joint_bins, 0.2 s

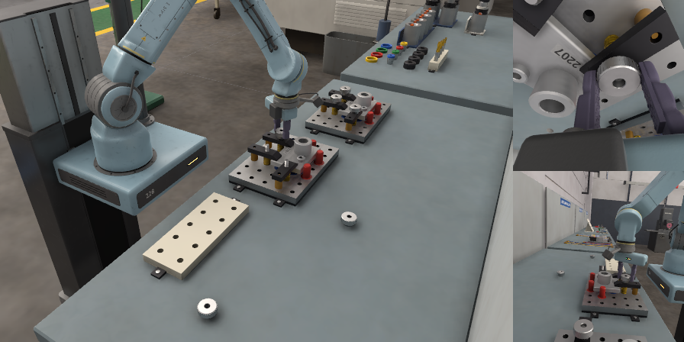R joints -69 38 -41 119 29 45 108, 408 270 91, 0 1 -100, -87 50 0, 35. Torso joints 503. Base. Camera 871 -672 667, -42 72 -56, 86 51 0

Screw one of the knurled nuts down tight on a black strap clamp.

111 136 104 133 148 139 189 0 128 128 128 128
